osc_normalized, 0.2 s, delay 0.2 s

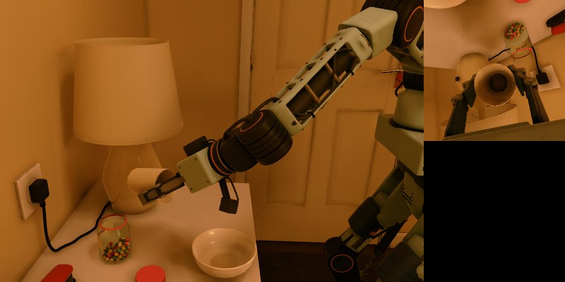R 697 312 941, 69 -43 -58, 52 85 0, 66. Camera 566 958 1296, 3 -93 -35, -100 -4 1

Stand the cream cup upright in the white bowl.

[-0.168, -0.017, -0.010, 0.171, 0.147, -0.249, 0.19]
